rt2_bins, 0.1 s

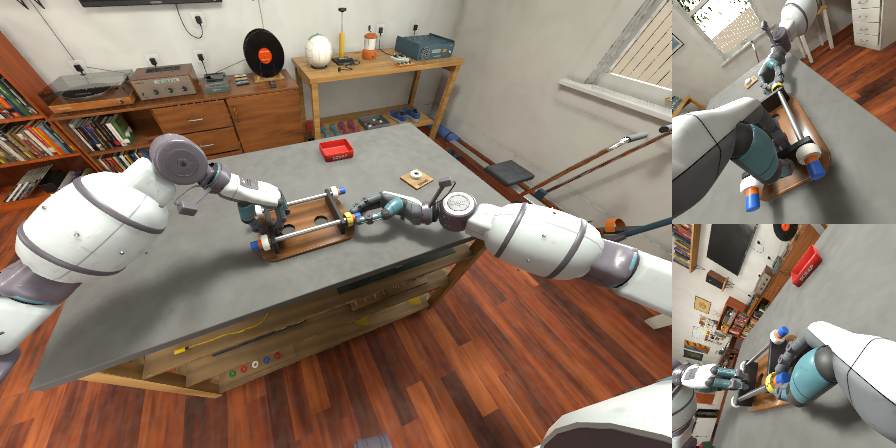R 620 -173 56, -17 98 -11, 94 13 -32, 17, tips 21 38 154, 34 75 155, 9 77 155. L 628 71 61, 0 0 -100, -14 99 0, 14, tips 22 -38 153, 30 -72 155, 6 -73 155. Camera 220 -17 519, 63 -14 -76, -22 -98 0

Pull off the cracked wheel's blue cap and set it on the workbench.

0 128 128 128 128 128 128 228 128 126 128 128 128 128 128 127 128 128 128 128 128 128 128 234 128 127 128 128 126 128 128 126 128
